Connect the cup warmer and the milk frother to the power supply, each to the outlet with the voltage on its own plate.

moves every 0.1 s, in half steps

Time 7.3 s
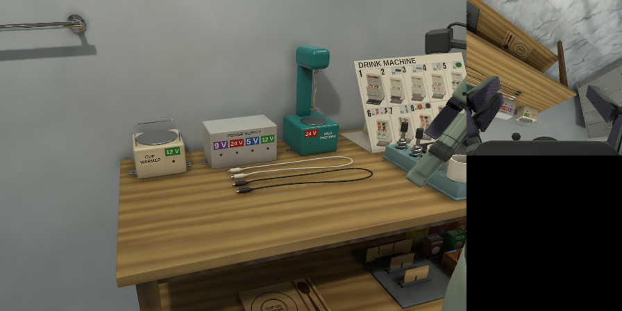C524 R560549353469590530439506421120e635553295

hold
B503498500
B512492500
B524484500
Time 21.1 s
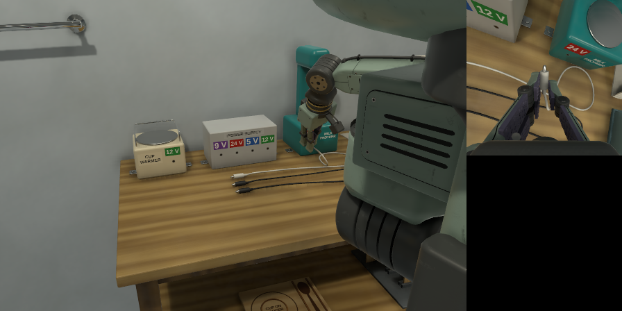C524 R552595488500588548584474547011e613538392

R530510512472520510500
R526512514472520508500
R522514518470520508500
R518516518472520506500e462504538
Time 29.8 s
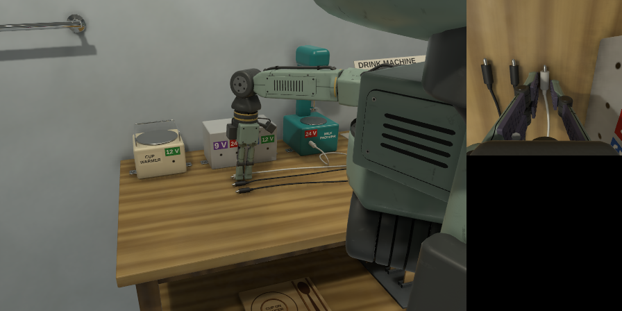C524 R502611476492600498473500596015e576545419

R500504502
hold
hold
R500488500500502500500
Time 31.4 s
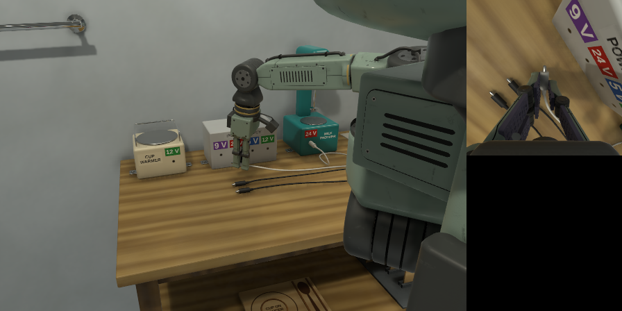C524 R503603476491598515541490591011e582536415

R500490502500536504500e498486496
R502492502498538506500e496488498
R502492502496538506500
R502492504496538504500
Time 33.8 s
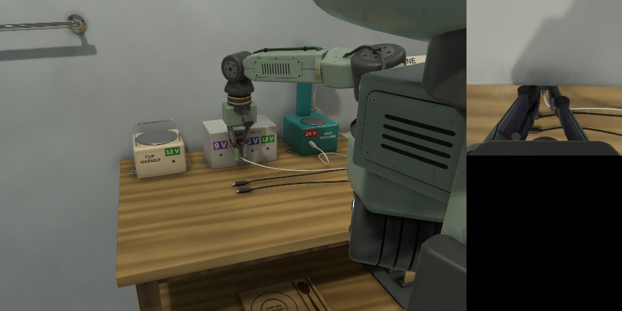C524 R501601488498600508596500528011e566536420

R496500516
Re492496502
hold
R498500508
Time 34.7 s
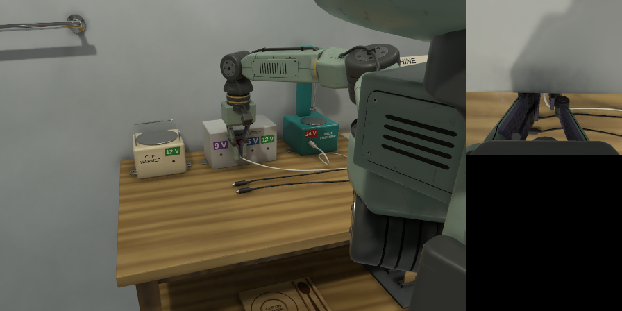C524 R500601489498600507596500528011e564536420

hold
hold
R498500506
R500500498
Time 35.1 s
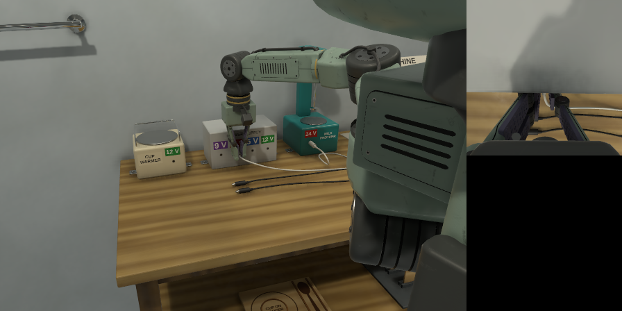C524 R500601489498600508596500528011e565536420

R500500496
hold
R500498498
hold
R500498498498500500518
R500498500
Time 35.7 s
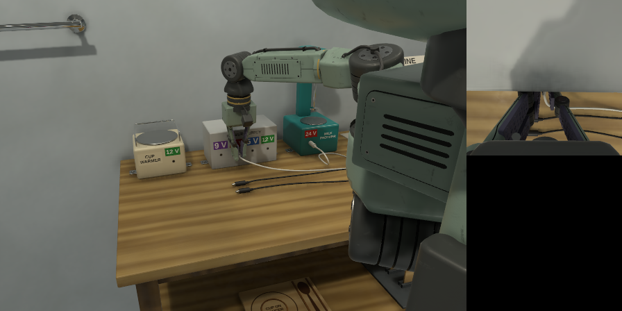C524 R500601489497600509596500528011e566536420

R500498502500500500500
R500500502
hold
hold
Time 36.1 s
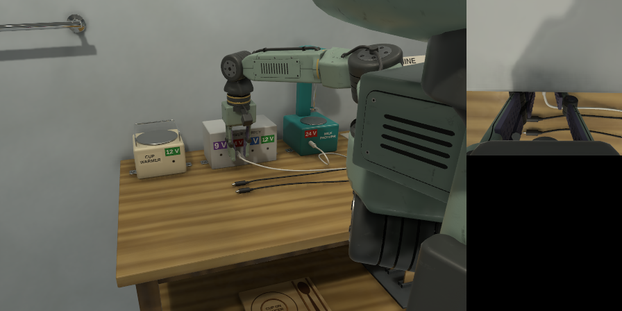C524 R500601489498600508596500528029e566536420

hold
hold
R502484490
R504468480502496500500
R504470482508486502500e528472484
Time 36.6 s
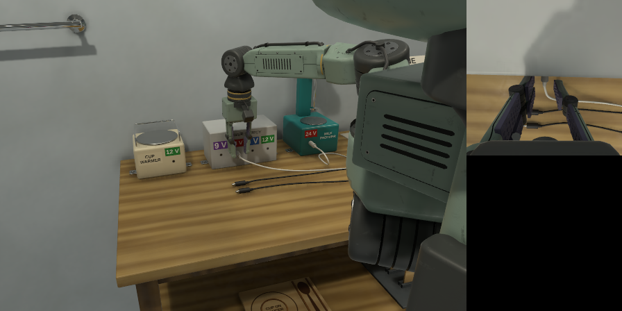C524 R501597486497599510595500530029e568534419

R504482488512476502500
R502488488514470500500
R502488488516468500500
R502488486516468500500e538500486
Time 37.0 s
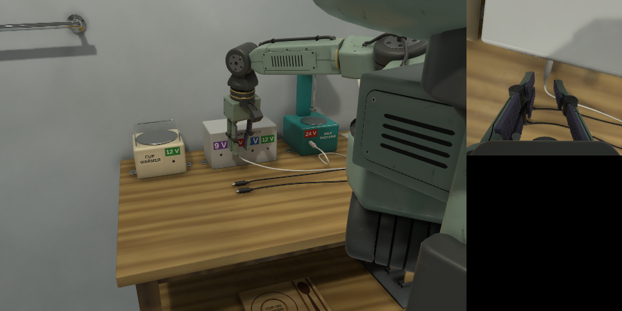C524 R501594484493598520586495550029e575530415

R502490486516468498500e538514490
R500492486514468498500
R502492484512468496500
R502494480512466494500
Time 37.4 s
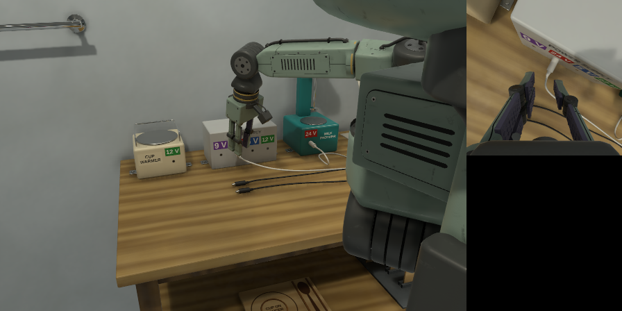C524 R502592480489595529571487569029e583532413

R502496480510466494500
R502498482508466492500
R502500482506466490500e514494490
R502502480502466490500e510494492
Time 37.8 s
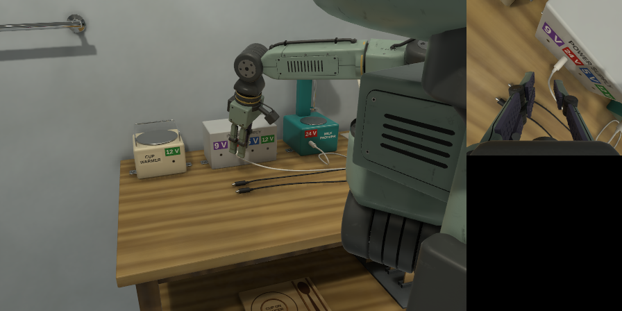C524 R502592476488594531550479584029e587531410

R502504480500468490500
R502506480496468490500
R502506480494466490500
R502508482492466490500
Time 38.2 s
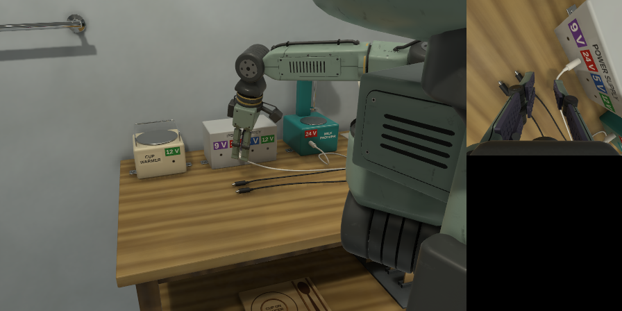C524 R503593472487596526525478594029e588532410

R500510482490468490500
R500510482488468490500e490506508
R500510484486468492500e490506508
R502512484486468494500e488512510
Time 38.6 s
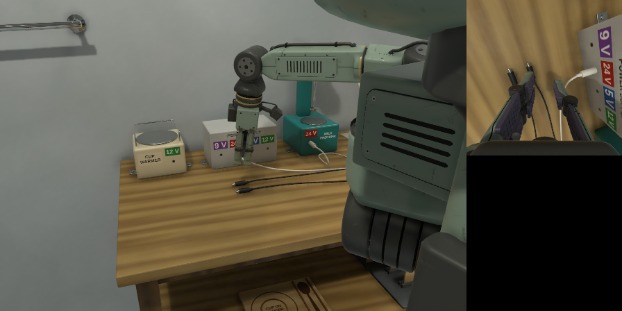C524 R503595468489598514500486599029e587534412

R502514486484470494500e486516512
R500514488484472494500e484514512
R500512490486474496500
R500514492490480498500
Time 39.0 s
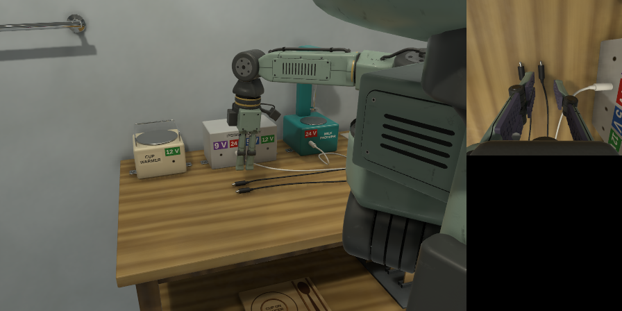C524 R503598465491600501479497598029e584537414

R502514494492486498500
R500510496
hold
R500500500
hold
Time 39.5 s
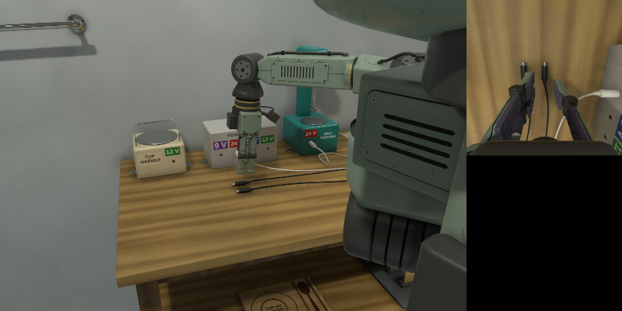C524 R503600465491600498474500597029e583539415

R500504500500500500495
R500522500500502500500
R500542502
R500546502
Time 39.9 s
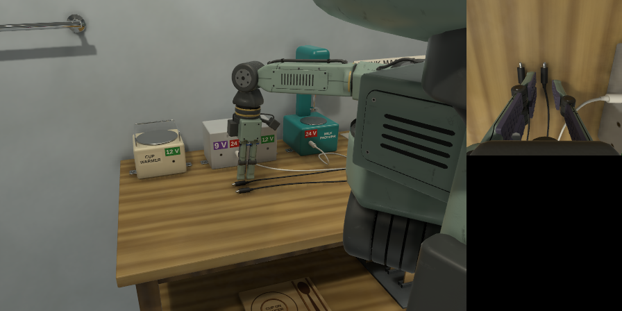C524 R503606465492600498475500597024e583542416

R500536500e502514502
R500526498e502506500
R500514500500500500475
R500506502
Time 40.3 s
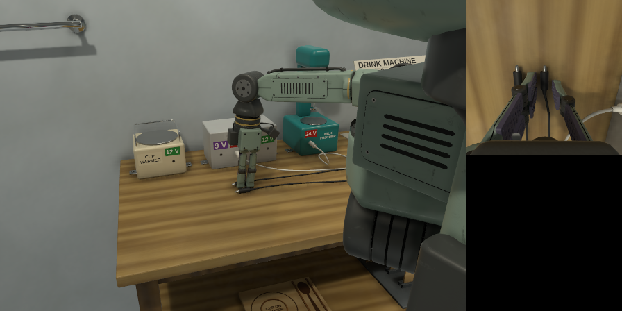C524 R503610465491600498475500597024e583544416

R500504502
R500502500
hold
hold
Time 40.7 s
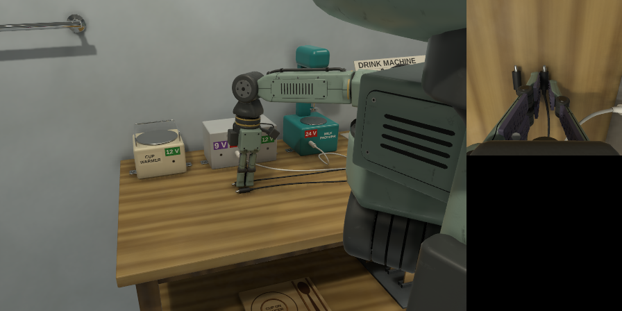C524 R503611465491600498475500597012e583545416

hold
hold
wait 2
R500502498
hold
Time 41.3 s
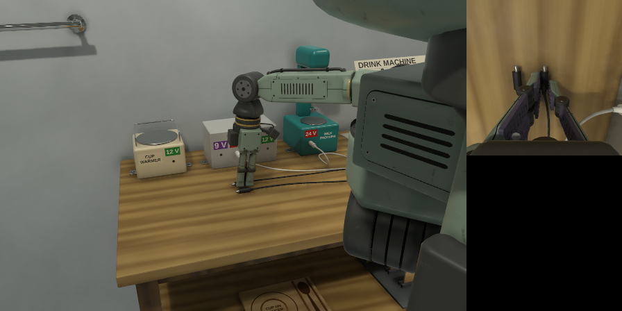C524 R503611465491600498475500597011e583545416

hold
hold
R502484500502502500500
R506468502506506500500
R508466504512514502500
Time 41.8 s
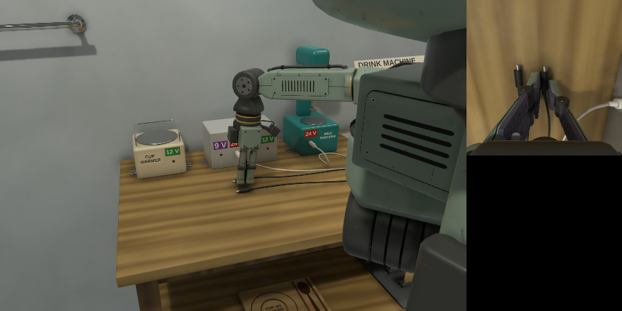C524 R503609465491600499476499597011e584543415

R508476506516524504500
R510482508520528506500e530474478
R514480510522530508500e532470474
R516482510522530508500
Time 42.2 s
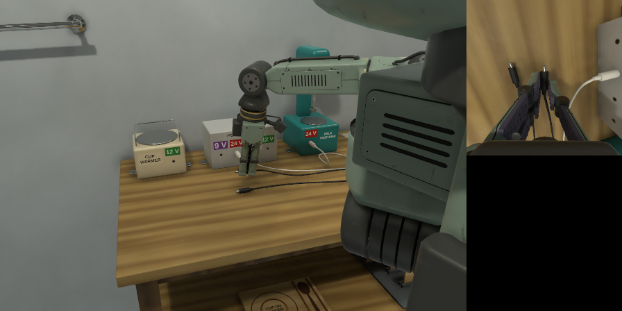C524 R505603466489598514494485599011e590537411

R516484510520530510500
R518484510518532510500
R522484512516534512500
R522486514514534512500
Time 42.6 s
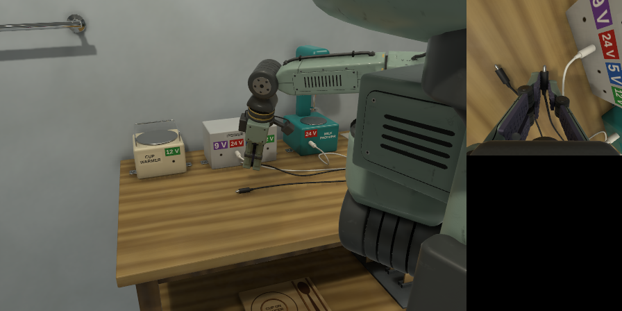C524 R510599469488594533523471593011e597535406

R522490516510532512500e520490482
R524492516508534512500e516488484
R524492518504536514500
R526494518500536512500
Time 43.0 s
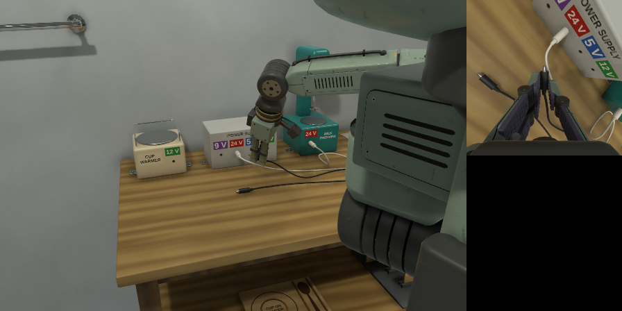C524 R515597472488590541549469581011e600533402

R526496518496534512500
R524498520492534512500
R522500520488534510500
R520504520484534508500e488500510
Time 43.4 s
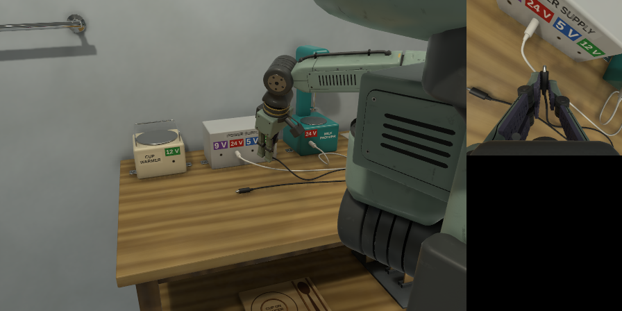C524 R520597477491592539571479567011e601535403

R518504520482532508500e482500514
R518504520482532506500e480502516
R514506518480532504500e476506520
R512506520478532504500e470508524
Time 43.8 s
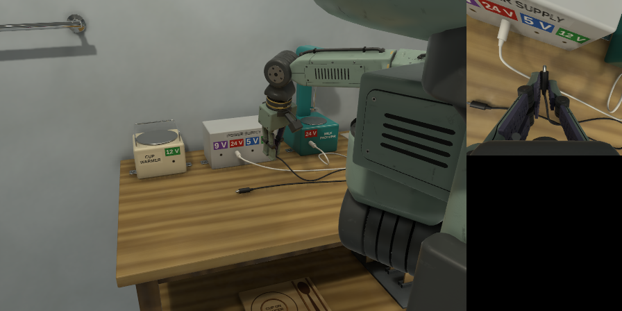C524 R524598481495596527586491550011e596535406

R510508522478530502500e464508526
R506510520480528502500e464508524
R502510518482526500500
R502510520486518500500
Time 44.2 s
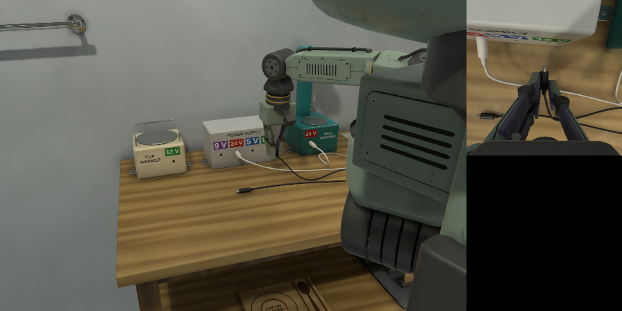C524 R526600485497599512595499531011e588538412

R500512520494510500500
R498508514498504500500
hold
hold
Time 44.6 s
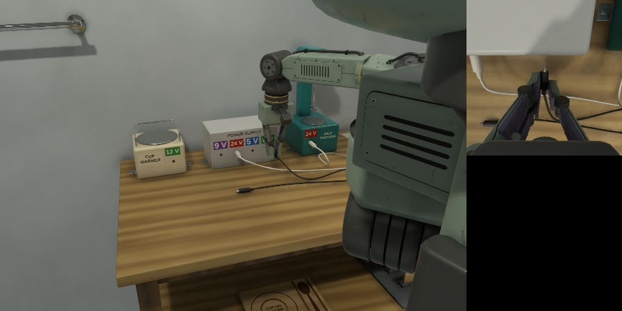C524 R525601488498600508596500526011e585539414

hold
hold
R498500512500498500500
R496500522500496500500
